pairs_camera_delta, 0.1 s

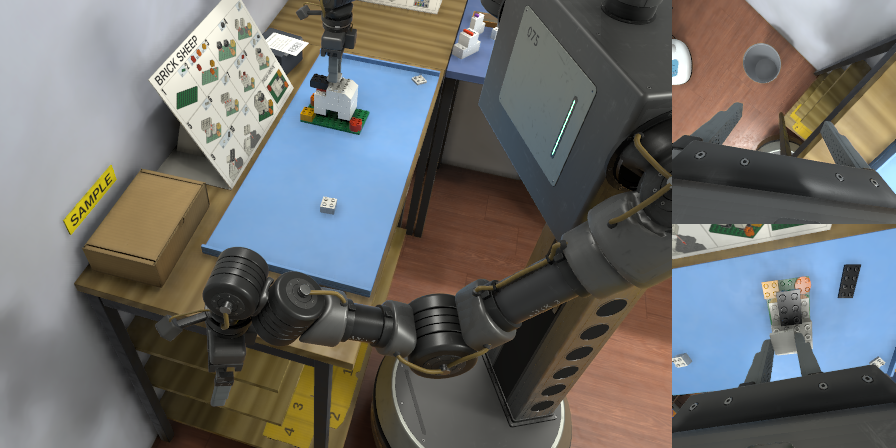R -3 -365 1365, -3 67 74, 21 -72 66, 31. L -188 219 889, -27 68 68, -19 -73 65, 110. Base. Camera 927, 3 -67 -75

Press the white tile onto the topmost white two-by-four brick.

R: position x=+7 y=-2 z=+15 rotation rx=-0.2 ry=+3.6 rz=+4.0 grip=-31 | base forward=+0 left=+0 turn_left=+0.0
